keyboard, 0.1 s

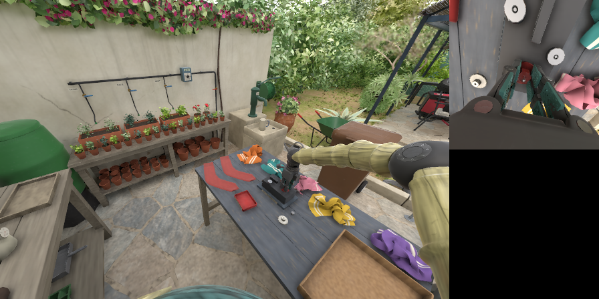R 375 704 634, 0 100 0, 83 0 56, 22. Base. Camera 810, 0 56 83, 100 0 0

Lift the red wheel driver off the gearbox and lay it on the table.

> r4 x5
